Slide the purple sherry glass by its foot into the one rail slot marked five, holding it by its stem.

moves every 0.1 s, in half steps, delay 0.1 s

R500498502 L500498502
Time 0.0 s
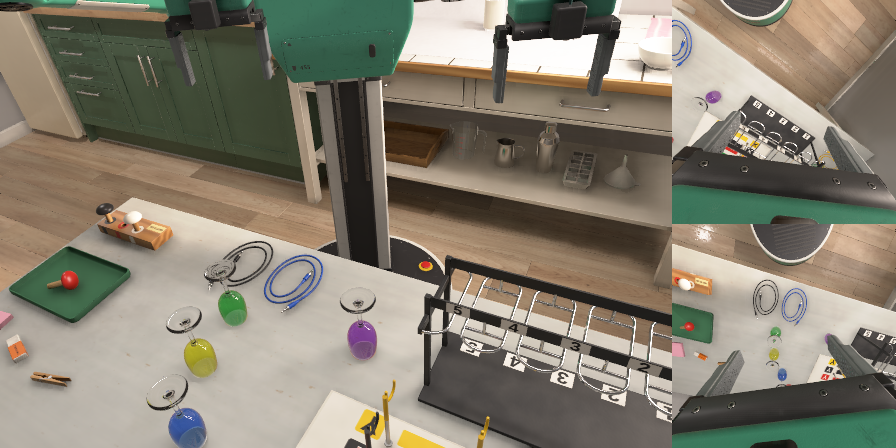C537 R452567432500600501600500494110e367526466 L562573405500600500600500494110e631532466

L489508505501498504500
L475522507505496509500
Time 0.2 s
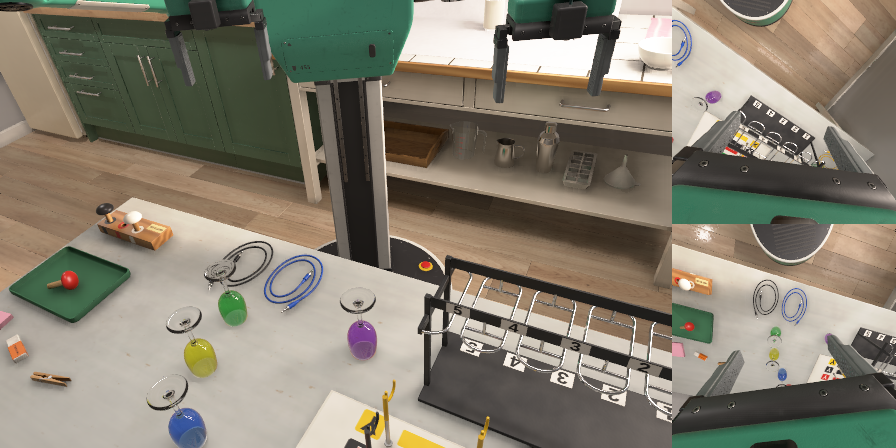C537 R452567432500600501600500494110e367526466 L561574405499600500600501495110e631533466

L461540509506494517500
L446558509509490523500
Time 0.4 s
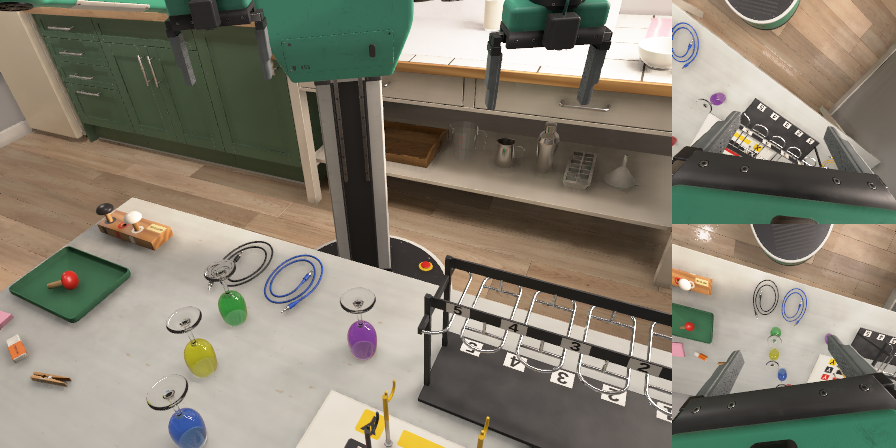C537 R452567432500600501600500494110e367526466 L557578405493600503600507497110e631535465

L440568512513486528500
L436570514512484530497
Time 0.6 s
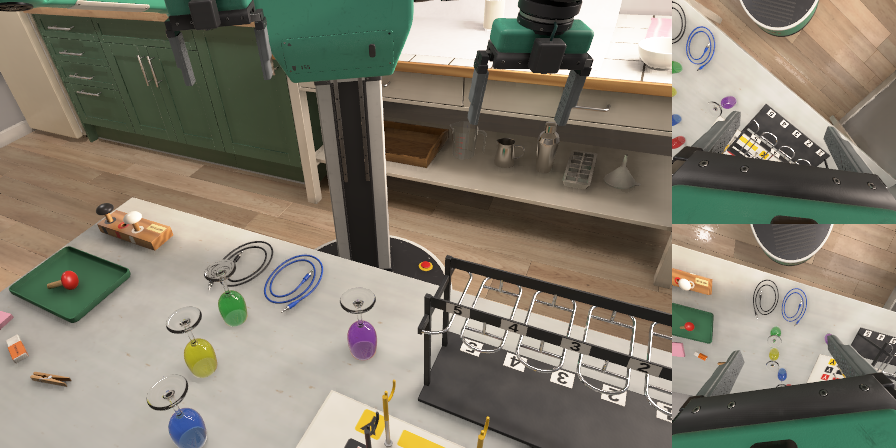C537 R452567432500600501600500494110e367526466 L550586407482598507598518503110e630540463

L438566512512484530500e497538490
L440566512512482530500e501538494
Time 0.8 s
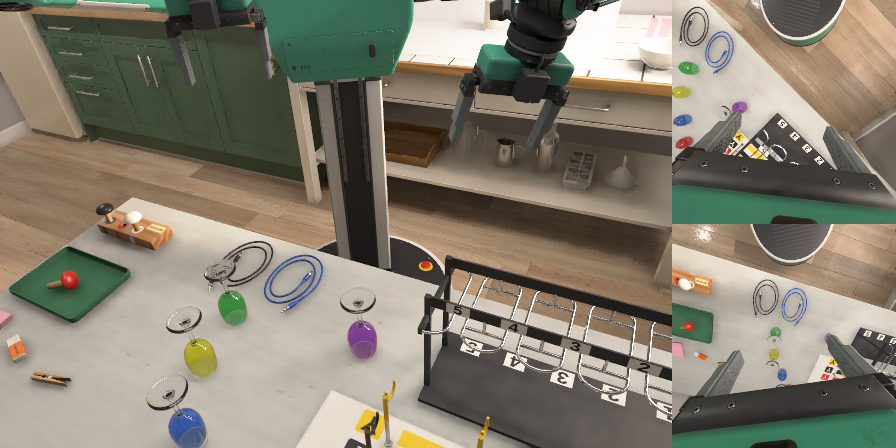C537 R452567432500600501600500494110e367526466 L544594408471595510595528510107e630544462

L444560511512482530500
L446558509512482530497
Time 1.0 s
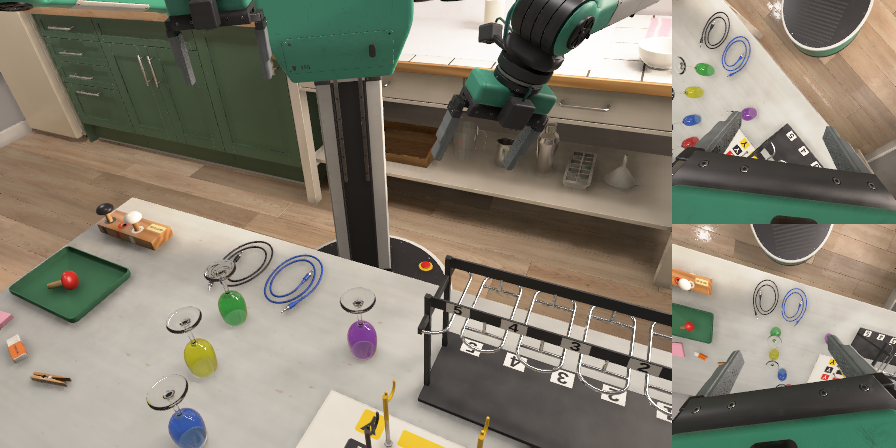C537 R452567432500600501600500494110e367526466 L537601409460591512591538518107e630548462

L451554508512480530500
L455550508513480528500
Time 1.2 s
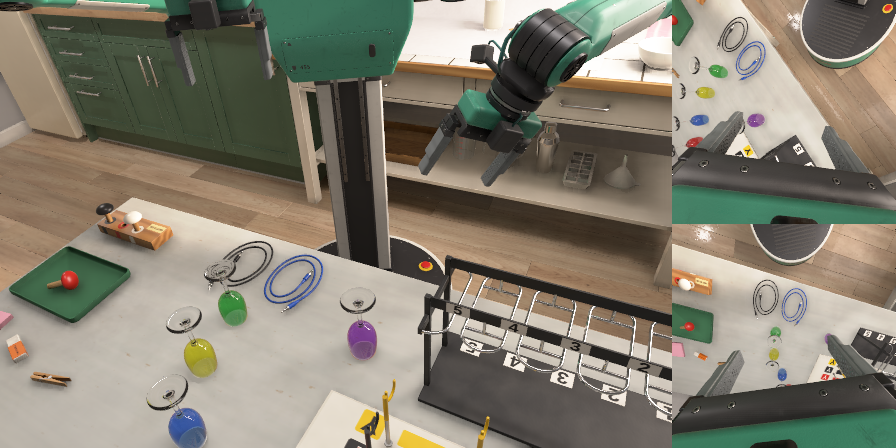C537 R452567432500600501600500494110e367526466 L532607409449585513585546527104e631554462

L457544507511478528500
L459542505511478528496
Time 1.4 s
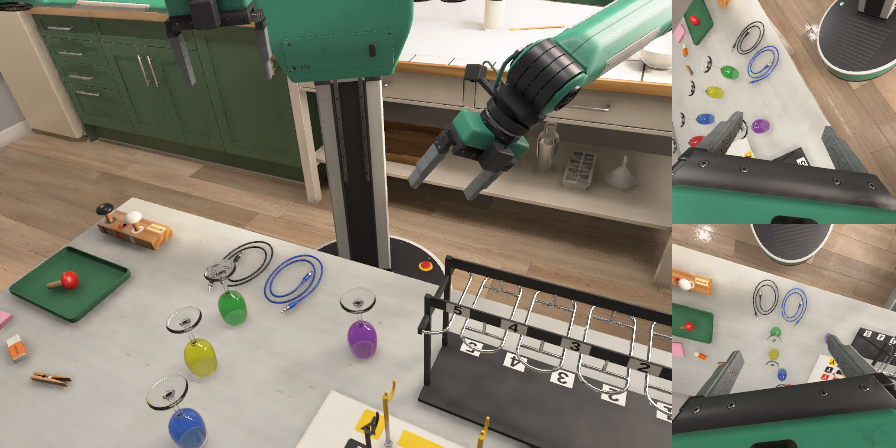C537 R452567432500600501600500494110e367526466 L527612410440579513577553536104e631559462

L463538505513478526500
L467534504513478526500e501538506
